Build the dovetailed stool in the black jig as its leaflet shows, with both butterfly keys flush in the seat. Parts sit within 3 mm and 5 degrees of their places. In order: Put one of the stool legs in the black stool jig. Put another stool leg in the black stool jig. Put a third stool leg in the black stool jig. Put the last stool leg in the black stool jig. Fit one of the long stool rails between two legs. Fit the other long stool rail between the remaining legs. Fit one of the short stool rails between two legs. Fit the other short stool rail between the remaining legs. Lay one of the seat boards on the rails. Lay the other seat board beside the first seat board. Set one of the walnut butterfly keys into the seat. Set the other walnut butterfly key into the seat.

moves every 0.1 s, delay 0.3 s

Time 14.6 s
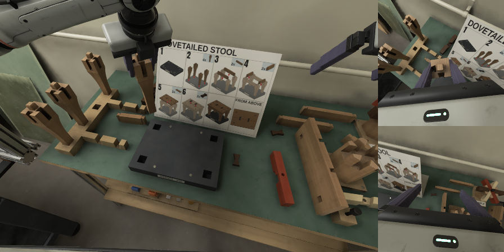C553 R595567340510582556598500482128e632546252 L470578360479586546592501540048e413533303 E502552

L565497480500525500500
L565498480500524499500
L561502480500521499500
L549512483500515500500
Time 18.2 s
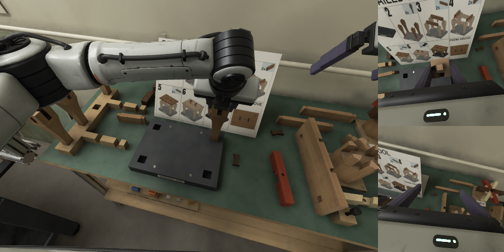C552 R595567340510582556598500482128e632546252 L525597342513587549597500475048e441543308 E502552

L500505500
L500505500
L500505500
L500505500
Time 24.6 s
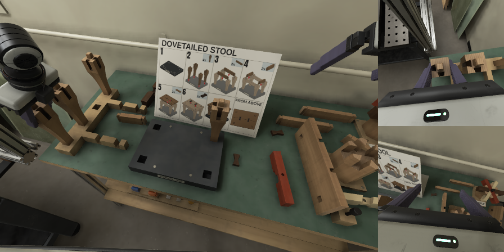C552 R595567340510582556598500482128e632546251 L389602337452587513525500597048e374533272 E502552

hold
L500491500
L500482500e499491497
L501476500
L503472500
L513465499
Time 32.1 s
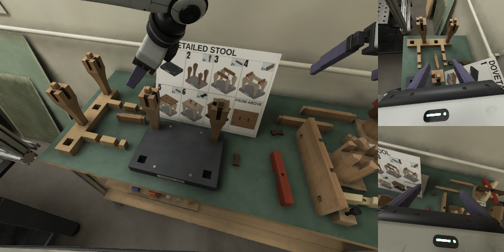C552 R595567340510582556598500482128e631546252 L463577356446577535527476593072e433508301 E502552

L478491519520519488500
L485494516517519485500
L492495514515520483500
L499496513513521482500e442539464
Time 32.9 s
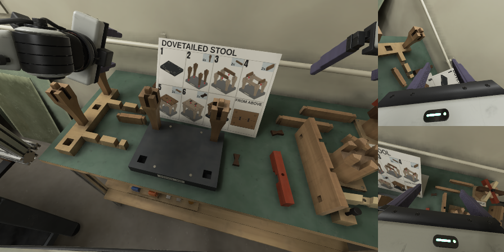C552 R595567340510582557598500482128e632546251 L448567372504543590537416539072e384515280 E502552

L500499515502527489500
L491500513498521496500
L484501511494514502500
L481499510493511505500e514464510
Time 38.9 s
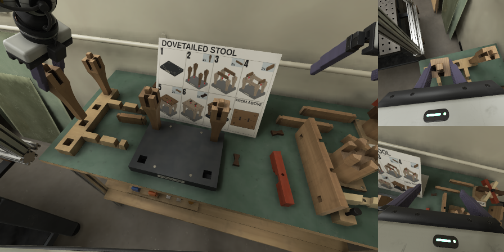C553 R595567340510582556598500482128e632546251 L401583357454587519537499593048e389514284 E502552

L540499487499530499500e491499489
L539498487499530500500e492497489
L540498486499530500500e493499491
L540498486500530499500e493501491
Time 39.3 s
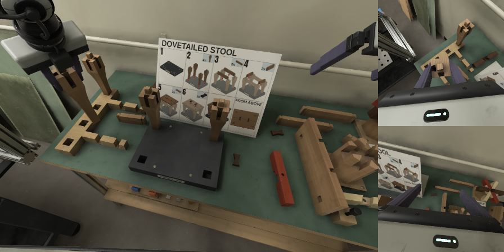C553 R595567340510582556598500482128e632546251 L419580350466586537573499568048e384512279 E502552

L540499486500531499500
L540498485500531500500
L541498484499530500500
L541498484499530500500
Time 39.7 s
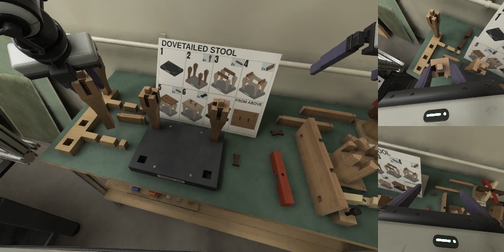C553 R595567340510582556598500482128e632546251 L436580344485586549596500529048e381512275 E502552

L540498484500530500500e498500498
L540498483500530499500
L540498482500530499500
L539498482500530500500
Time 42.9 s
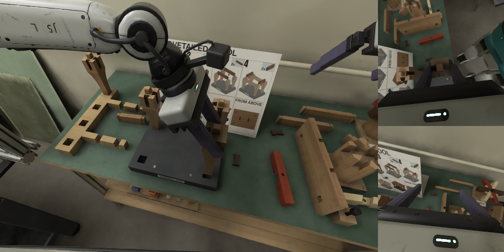C552 R595567340510582556598500482128e632546251 L518588303549586487475500403048e412522301 E502552

L500505499
L500505500
L500505500
L500505500
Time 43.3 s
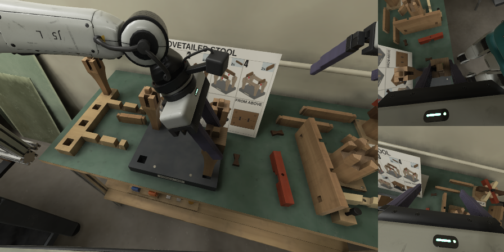C553 R595567340510582556598500482128e632546251 L518591303549586487474500403048e412523301 E502552

L500505500
L500505500
L500505500
L499505500
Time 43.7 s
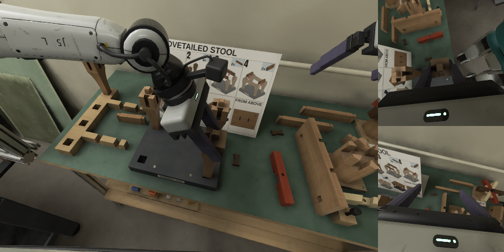C553 R595567340510582556598500482128e632546251 L518593303549586487474500403048e412524301 E502552

L499504500
L500504500
L500505500
L500505500
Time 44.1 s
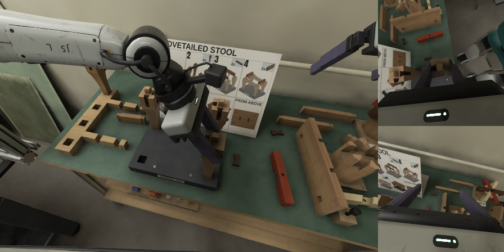C553 R595567340510582556598500482128e632546252 L518596303549586487475500403048e412525302 E502552

L500504500
L500504500
L500505500
L500505500
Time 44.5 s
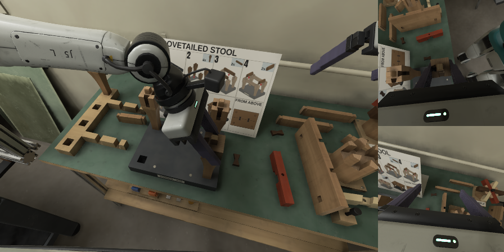C553 R595567340510582556598500482128e632546251 L518598303549586487474500403048e412527302 E502552

L500505500
L500505500
L500505500
L500504500500500500518
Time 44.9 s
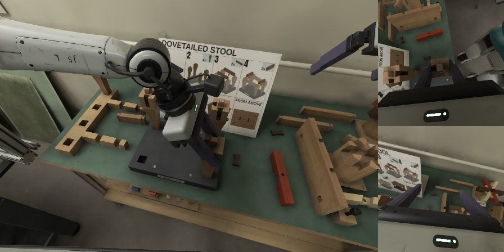C552 R595567340510582556598500482128e632546252 L518600303549586487474500403048e412528302 E502552

hold
hold
hold
hold
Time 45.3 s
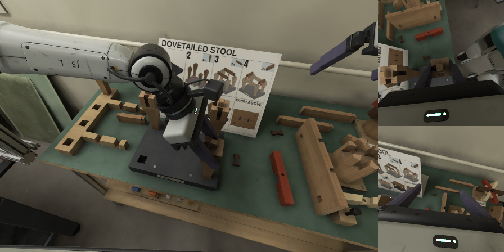C552 R595567340510582556598500482128e632546252 L518602303549586487474500403048e413529302 E502552

hold
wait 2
L500488500
L499474500e498486497
L496459503500499500500e495479494
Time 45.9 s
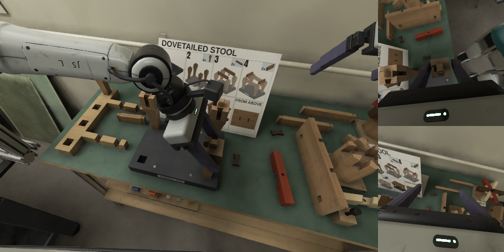C552 R595567340510582556598500482128e632546252 L518602303549586487474500403066e413529303 E502552

L491451508500498500506e490478491
L478460521500493500500e480485487
L464476535500488499500e469495483
L456490543499483499500e465503481
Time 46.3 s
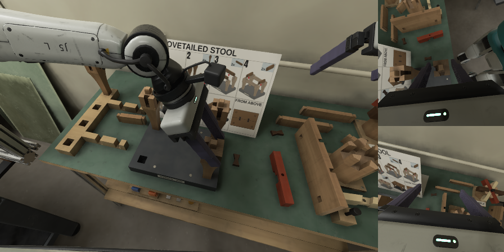C552 R595567340510582557598500482128e632546251 L518592304549586488475500403066e411524301 E502552

L454497545499479499500e466503479
L454500546500478499500e470503479
L453500546501478499500e474503480
L453500546501478499500
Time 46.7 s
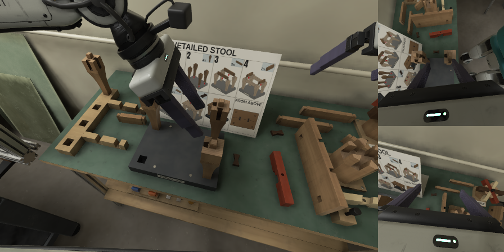C552 R595567340510582557598500482128e632546251 L504580317551586496492500400072e399520294 E502552

L453500545500477499500
L453501545500477500500
L452500545501478500500
L452500545501478500500
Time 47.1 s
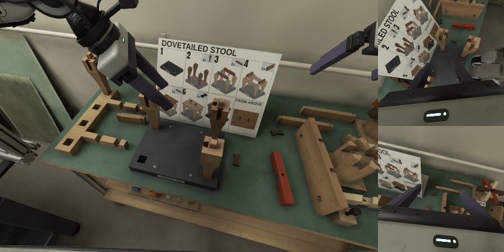C552 R595567340510582557598500482128e632546252 L484580337552585513525500403072e387522286 E502552

L451501545501478499500e496499495
L452500545501478499500
L451499545502477500500
L451500545502477500500
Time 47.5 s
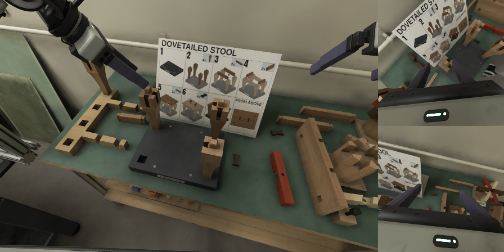C552 R595567340510582557598500482128e632546252 L463580357545584530556500417072e382524281 E502552

L451500545501477500500
L451500544501478500500
L451500544502479500500
L452500543502482501500
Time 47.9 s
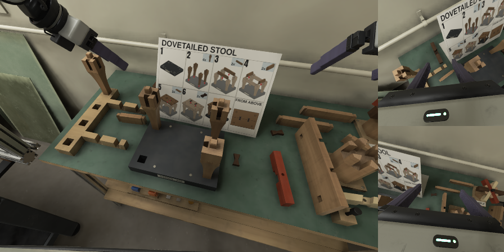C552 R595567340510582557598500482128e632546252 L442579377534583545580499440072e383524282 E502552

L456501540501486501500
L468507531501492500500
L480511520
L490508510501499501500
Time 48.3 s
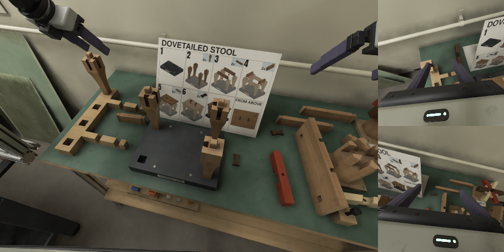C552 R595567340510582557598500482128e632546252 L421580396519582553595499467072e389525288 E502552

hold
hold
hold
hold
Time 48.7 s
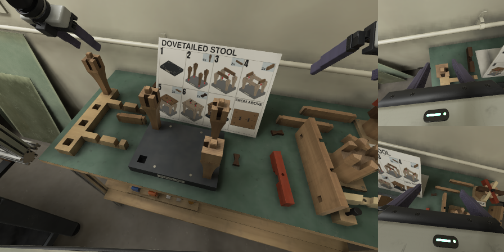C553 R595567340510582556598500482128e632546252 L411583406515582555597499474072e395529294 E502552

L501509500
L502518500
L501526500
L500528500
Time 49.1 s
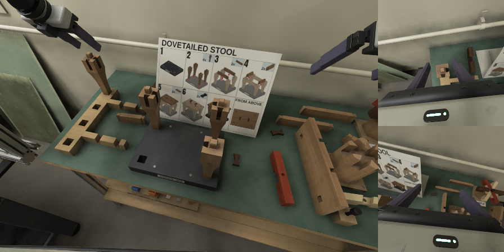C552 R595567340510582557598500482128e632546252 L411583406514582555597500475072e395528294 E502552

L500526500e500507500
L500523500
L501518500
L500514500
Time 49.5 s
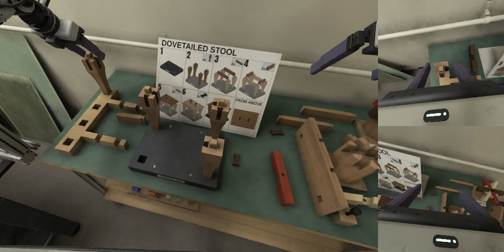C552 R595567340510582556598500482128e632546252 L411593406514582555597500475072e395533294 E502552

L500506500
L500502500
hold
L500500500500500500460
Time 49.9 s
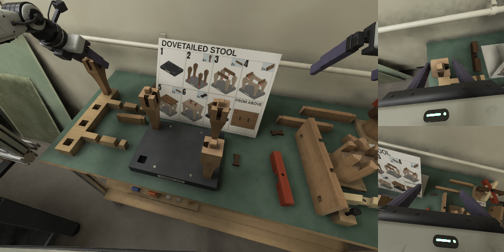C553 R595567340510582556598500482128e632546251 L411601406514582555597500475072e395536294 E502552

L500500500500500500460
L500500500500500500460
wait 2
L500500500500500500460
L500500500500500500490
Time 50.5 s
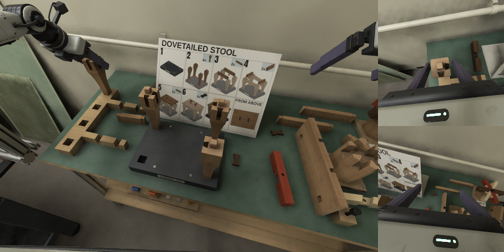C552 R595567340510582556598500482128e632546251 L411602406514582555597500475072e395536294 E502552

L500500500500500500490
L500500500500500500490
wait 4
L500491500
L500482500
L500474500
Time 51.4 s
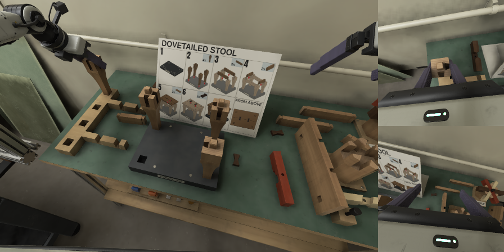C552 R595567340510582556598500482128e632546252 L411602406514582555597500475048e395536294 E502552

L501470498501499500500
L507465489500495500500
L513462477500490500500
L519472467500484500500
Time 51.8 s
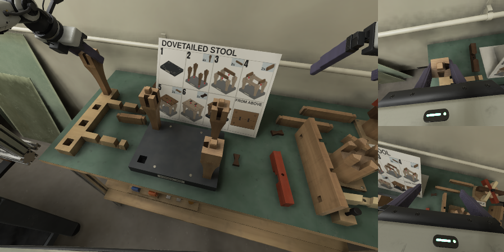C553 R595567340510582556598500482128e632546251 L411594406514582555597500475048e395533294 E502552

L522486461500479499500
L524495456499475499500
L527497451498472499500e501487496
L529496447499469500500e509487503
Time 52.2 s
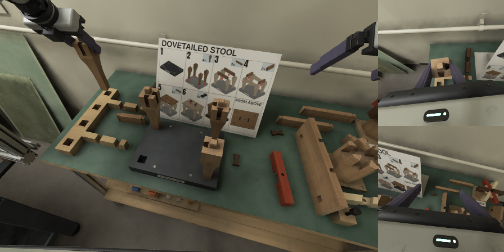C552 R595567340510582557598500482128e632546252 L417581395503581558600501493048e389522287 E502552

L530496445499468500500e518483509
L530496443499468500500e527481514
L531497443499468500500e533482517
L531497442499468500500e539481518
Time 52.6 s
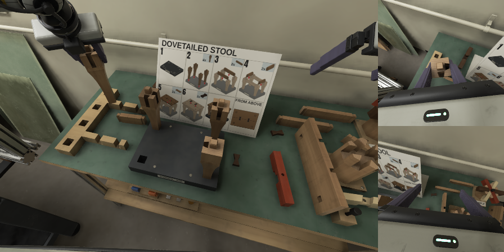C553 R595567340510582556598500482128e632546251 L429579373480581554593499536048e388515284 E502552

L531497441499468500500e544480517
L532498441499469500500e545485516
L533499441498469500500e546486513
L531506446498473500500e546482506
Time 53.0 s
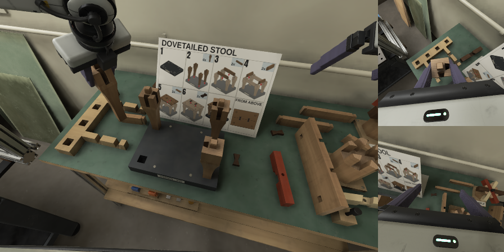C553 R595567340510582556598500482128e632546252 L440577351460582542571499570048e401506290 E502552

L525517457499481500500e538488504
L516524471499489500500e524501507
L508523486e512508508
L503516496
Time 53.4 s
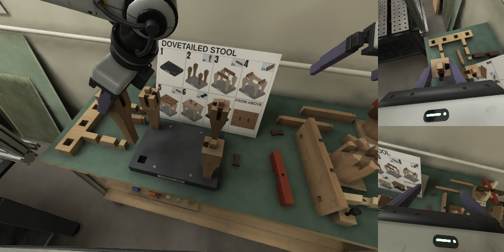C553 R595567340510582556598500482128e631546252 L454578325445581519532499595048e420499294 E502552

L501507499
hold
hold
hold
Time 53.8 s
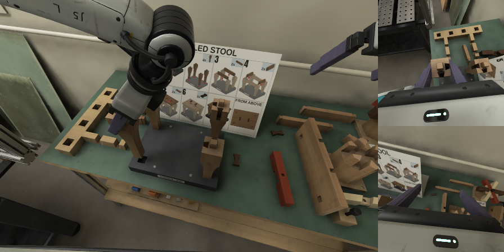C553 R595567340510582556598500482128e632546251 L457587319444582515525500597048e427500296 E502552

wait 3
L500501500
L500503500
L500504499
L500505499
L501505500
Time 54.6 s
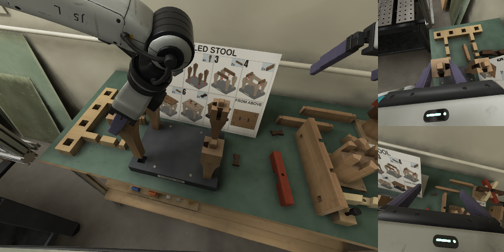C552 R595567340510582556598500482128e632546251 L457587319444582515526500597048e427501297 E502552

L501505500
L500505500
L500505500
L500504500
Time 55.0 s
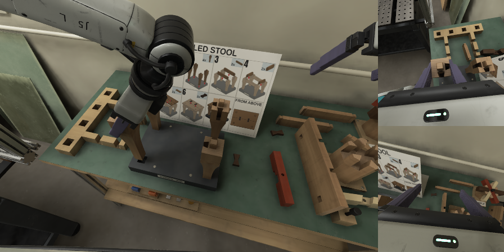C552 R595567340510582556598500482128e632546251 L457590319444582515526500597048e428502297 E502552

L500504500
L500505500
L500505500
L501505500
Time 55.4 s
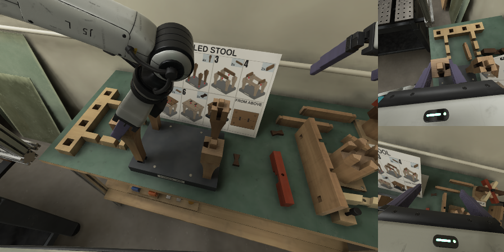C552 R595567340510582556598500482128e632546251 L457592319444582515526500597048e428503298 E502552

L501505500
L500505500
L500504500
L500504500
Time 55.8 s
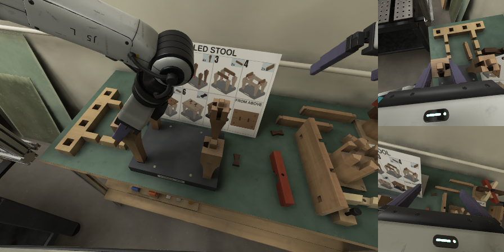C553 R595567340510582556598500482128e632546251 L457594319444582515526500597048e429504299 E502552

L500505500
L500505500
L500505500
L500504499
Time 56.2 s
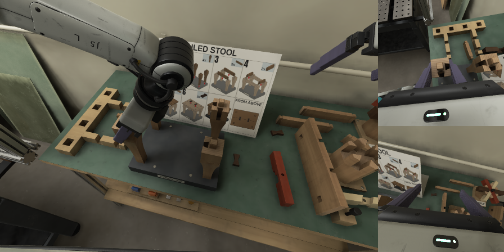C552 R595567340510582556598500482128e632546251 L457596319444582515526500597048e429505299 E502552

L500504499
L500505500
L500505500
L500505500
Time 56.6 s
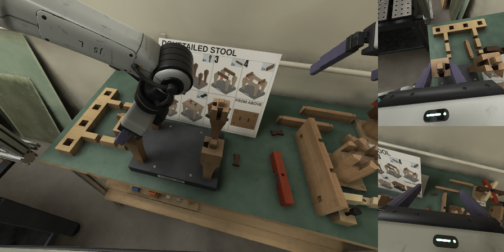C553 R595567340510582556598500482128e632546251 L457599319444582515526500597048e429506300 E502552

L500505500
L500504500500500500518
hold
hold
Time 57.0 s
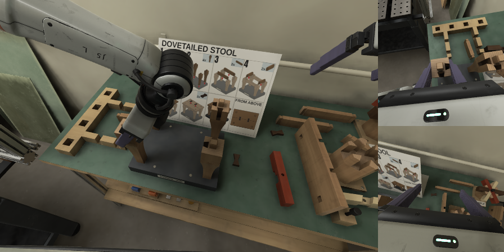C553 R595567340510582556598500482128e632546251 L457601319444582515526500597048e430508301 E502552

hold
hold
hold
hold
